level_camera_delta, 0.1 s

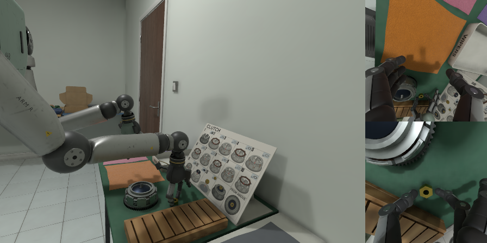R -1 439 655, 0 100 -1, 38 1 93, 36, tips 0 -27 145, 23 102 129, 0 26 147, -23 102 129. L -206 323 845, 19 98 9, 71 -20 68, 86, tips 0 52 145, 23 -50 146, 0 -51 146, -23 -51 147. Base. Camera 458, 1 19 98, 100 -7 0

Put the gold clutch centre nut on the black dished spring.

R500502500500500500501t500500500i500500500m500500499r500500500 L500500500500500500501t500501500i500500500m500500500r500500500 B500500500
